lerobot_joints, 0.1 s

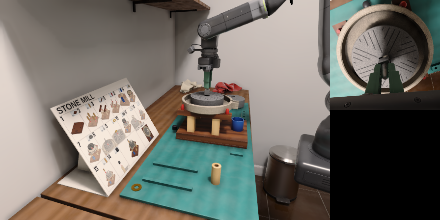R joints -10 28 82 0 70 11, 544 18 1036, 0 0 -100, -2 -100 0, 11. Torso joints 446. Camera 206 862 1258, 52 -78 -35, -84 -55 -2
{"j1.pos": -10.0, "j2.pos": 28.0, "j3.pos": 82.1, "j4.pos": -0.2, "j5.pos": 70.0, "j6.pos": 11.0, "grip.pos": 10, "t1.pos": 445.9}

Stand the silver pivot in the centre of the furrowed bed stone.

{"j1.pos": -9.6, "j2.pos": 28.4, "j3.pos": 82.3, "j4.pos": 0.3, "j5.pos": 69.3, "j6.pos": 10.5, "grip.pos": 0, "t1.pos": 445.9}
